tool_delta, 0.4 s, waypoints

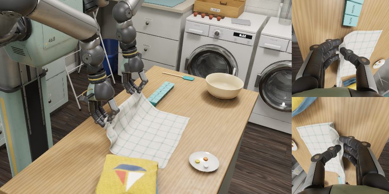R -95 617 900, 21 97 -11, -88 24 42, 1, tips 0 -7 142, 23 6 145, 0 12 147, -23 8 145. L 2 617 1125, 22 97 -9, 90 -24 -37, 1, tips 0 7 143, 23 -7 145, 0 -12 146, -23 -8 145. Base. Camera 708, 3 50 87, 100 -6 0

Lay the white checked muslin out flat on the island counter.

R500521516498499498499t500504498i500500500m500493498r500499499 L502475515503501497499t500496498i500500500m500506498r500501499 B500500500
